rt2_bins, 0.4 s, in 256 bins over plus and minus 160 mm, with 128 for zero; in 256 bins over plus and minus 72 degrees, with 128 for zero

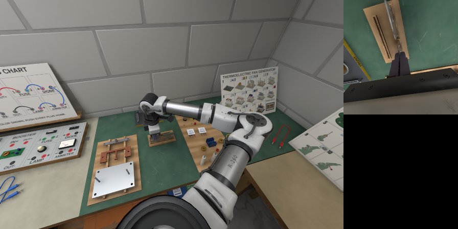R 660 14 51, 0 0 -100, -99 -12 0, 1. Base. Camera 251 -12 591, 72 -11 -69, -15 -99 0

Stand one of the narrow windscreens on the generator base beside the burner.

0 130 129 150 128 128 131 255 128 128 128
